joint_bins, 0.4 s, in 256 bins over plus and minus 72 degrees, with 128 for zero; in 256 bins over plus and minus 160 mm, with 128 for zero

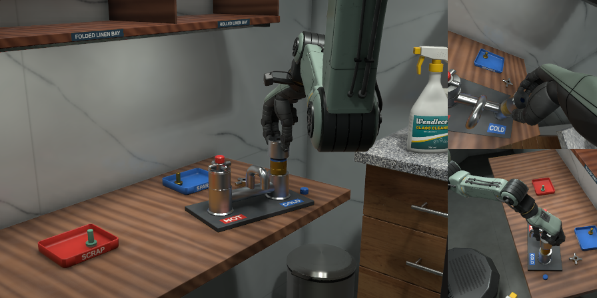R joints 61 8 100 12 -73 -19, 393 -447 156, 0 0 -100, 74 -67 0, 43, tips 20 23 149, 31 86 150, 8 86 150, -13 50 69. Torso joints 797. Camera -122 720 517, 48 -83 -29, -87 -49 -1

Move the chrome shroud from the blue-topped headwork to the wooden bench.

127 137 125 124 123 136 64 128 128 128 128 128 128 128 128 128 128 129 128 128
